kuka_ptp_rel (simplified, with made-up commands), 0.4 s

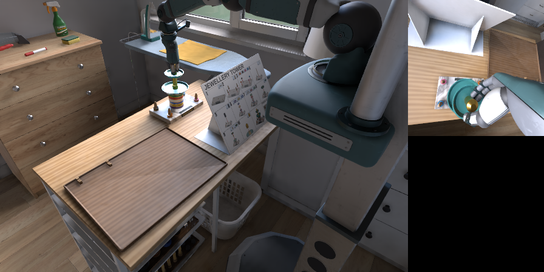R joints 1 78 36 65 -147, 767 -45 1056, 52 -34 -78, -64 45 -62, 36, tips 15 21 125, 24 72 125, 6 72 126. Torso joints 876. Base. Camera -139 668 1534, 56 -56 -61, -71 -71 0

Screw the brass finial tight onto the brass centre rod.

PTP_REL {A1 0.70, A2 -0.55, A3 1.06, A4 1.12, A5 -17.37}
